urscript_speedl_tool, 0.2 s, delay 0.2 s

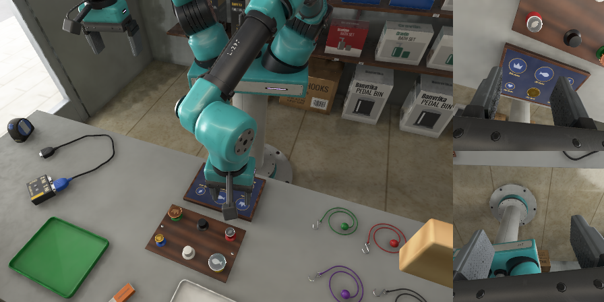R -287 325 656, 0 100 0, -98 0 19, 94. L -14 520 347, 0 100 0, -98 0 20, 60. Camera 641, -4 74 67, 100 5 0

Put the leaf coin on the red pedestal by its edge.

speedl(in_tool([0.000, 0.000, 0.000, 0.00, 0.00, 0.00]), a=5) # right
rq_move(0) # right
speedl(in_tool([-0.009, -0.001, -0.003, 0.00, 0.00, 0.00]), a=5) # left
rq_move(92) # left
